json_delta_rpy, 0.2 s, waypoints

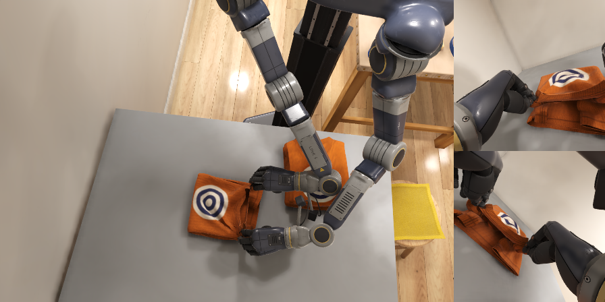R 397 36 836, 14 -60 -79, 42 -68 60, 0, tips 12 48 121, 21 43 123, 1 53 128, -12 47 122, -28 49 109. L 548 77 834, 14 -60 -79, -61 57 -55, 0, tips 11 -44 122, 21 -46 124, 2 -54 127, -12 -47 121, -28 -49 109. Base. Camera 710 122 1890, -33 -20 -92, -49 87 -1

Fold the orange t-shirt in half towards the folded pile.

{"right": {"position": {"x": -0.1, "y": -0.7, "z": 0.2}, "thumb": {"thumb_x": 9.4, "thumb_y": 32.5, "thumb_z": -22.3}, "index": {"index_x": -2.7, "index_y": -18.0, "index_z": -10.9}, "middle": {"middle_x": 4.8, "middle_y": -17.7, "middle_z": -9.7}, "little": {"little_x": 0.1, "little_y": 0.0, "little_z": 0.0}}, "left": {"position": {"x": 0.7, "y": -0.5, "z": 0.1}, "thumb": {"thumb_x": 10.5, "thumb_y": -37.9, "thumb_z": -24.8}, "index": {"index_x": -3.2, "index_y": 20.9, "index_z": -12.0}, "middle": {"middle_x": 3.0, "middle_y": 17.2, "middle_z": -9.1}, "ring": {"ring_x": 0.0, "ring_y": -0.9, "ring_z": 0.0}, "little": {"little_x": 0.1, "little_y": 0.0, "little_z": 0.0}}}
